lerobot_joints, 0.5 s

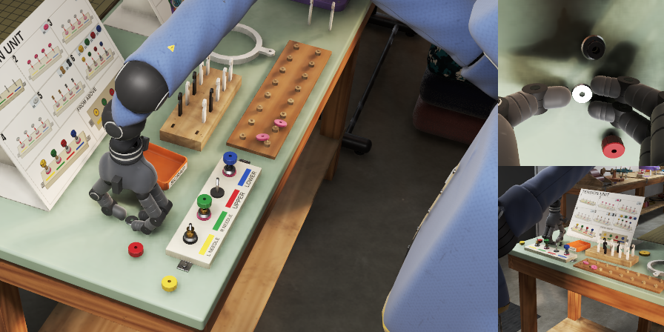R joints 117 -7 -114 93 -62 25 -3, 666 258 861, 0 -1 -100, -97 -23 0, 19, tips 0 -22 158, 15 19 159, -15 19 159. Torso joints 543. Base. Camera -86 1071 2071, 37 -62 -69, -82 -56 6
{"j1.pos": 116.8, "j2.pos": -6.8, "j3.pos": -114.3, "j4.pos": 93.2, "j5.pos": -61.6, "j6.pos": 25.0, "j7.pos": -2.9, "grip.pos": 13, "thumb_x.pos": 0.0, "thumb_y.pos": -22.4, "thumb_z.pos": 157.8, "index_x.pos": 15.2, "index_y.pos": 19.3, "index_z.pos": 159.5, "middle_x.pos": -15.2, "middle_y.pos": 19.1, "middle_z.pos": 159.3, "t1.pos": 543.3, "forward.pos": 0.0, "left.pos": 0.0, "turn_left.pos": 0.0}

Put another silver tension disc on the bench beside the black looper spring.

{"j1.pos": 116.7, "j2.pos": -6.8, "j3.pos": -114.3, "j4.pos": 93.1, "j5.pos": -61.5, "j6.pos": 25.0, "j7.pos": -2.9, "grip.pos": 23, "thumb_x.pos": 0.0, "thumb_y.pos": -28.3, "thumb_z.pos": 158.6, "index_x.pos": 15.2, "index_y.pos": 28.1, "index_z.pos": 160.5, "middle_x.pos": -15.2, "middle_y.pos": 27.9, "middle_z.pos": 160.3, "t1.pos": 543.2, "forward.pos": 0.1, "left.pos": -0.1, "turn_left.pos": 0.0}
